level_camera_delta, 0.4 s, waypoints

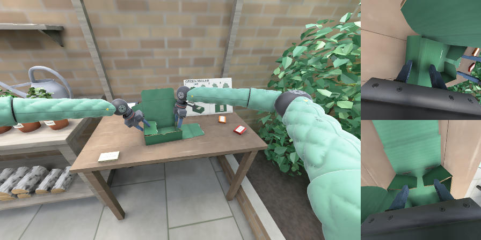R -16 498 684, -18 98 -6, 27 -1 -96, 65. L -226 501 641, 46 85 26, 85 -51 13, 44. Base. Head -9 34. Camera 1384, 0 57 82, 100 0 0

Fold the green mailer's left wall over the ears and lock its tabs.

R502516499500500498502 L500516504509496521497 B500500500 E500500
